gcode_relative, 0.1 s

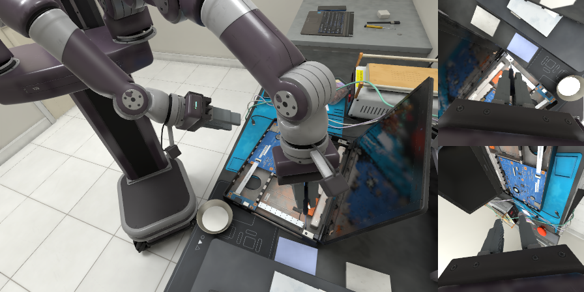R 432 326 936, 14 86 -49, -60 -32 -73, 31. L 656 376 891, 21 7 -98, -38 -91 -14, 11. Camera 811 177 1291, -66 19 -73, 38 92 -10

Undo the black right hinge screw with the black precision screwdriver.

T2 G91 G1 X-0.1 Y0.1 Z-0.4 A2.3 B1.0 C-11.7 S0.0
